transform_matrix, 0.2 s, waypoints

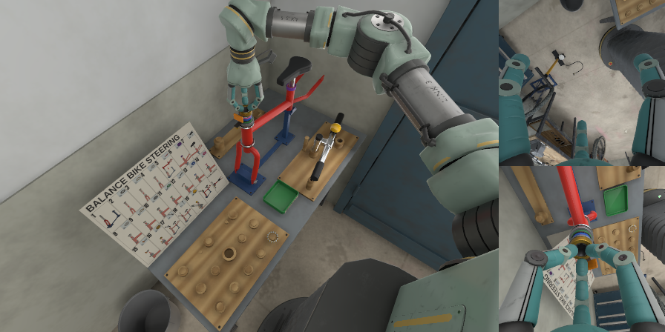R 588 -403 389, 0 0 -100, -64 77 0, 14, tips 0 -15 146, 13 7 147, -13 8 147. L 408 349 594, 0 0 -100, 0 -100 0, 142, tips 0 82 147, 71 -41 147, -71 -41 147. Base. Camera 246 47 897, 34 -45 -82, -82 -57 -3
right matrix: -0.770 -0.638 0.002 0.588 -0.638 0.770 0.002 -0.403 -0.003 0.000 -1.000 0.389; gripper: 0.014; thumb: 0.000 -0.015 0.146; index: 0.013 0.007 0.147; middle: -0.013 0.008 0.147
left matrix: 1.000 0.000 -0.002 0.408 0.000 -1.000 0.000 0.349 -0.002 0.000 -1.000 0.594; gripper: 0.142; thumb: 0.000 0.082 0.147; index: 0.071 -0.041 0.147; middle: -0.071 -0.041 0.147
base: 0.000 0.000 0.000

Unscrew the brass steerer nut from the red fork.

right matrix: -0.994 -0.111 0.002 0.589 -0.111 0.994 -0.001 -0.404 -0.002 -0.001 -1.000 0.389; thumb: 0.000 -0.015 0.147; index: 0.013 0.008 0.146
left matrix: 1.000 0.000 -0.001 0.409 0.000 -1.000 0.001 0.349 -0.001 -0.001 -1.000 0.594
